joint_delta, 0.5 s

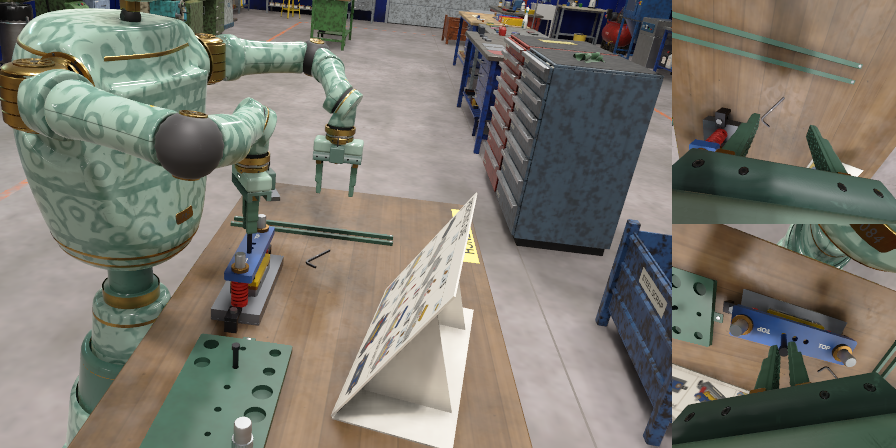R joints 93 14 -99 120 115 -99 91, 303 -7 163, 0 1 -100, -70 71 1, 12. L joints 94 62 -100 122 114 -97 14, 382 269 164, 1 -1 -100, 97 25 0, 66. Torso joints 421. Base. Camera 786 -957 663, -28 87 -42, 94 34 9

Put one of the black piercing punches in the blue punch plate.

R492500495497489503498488
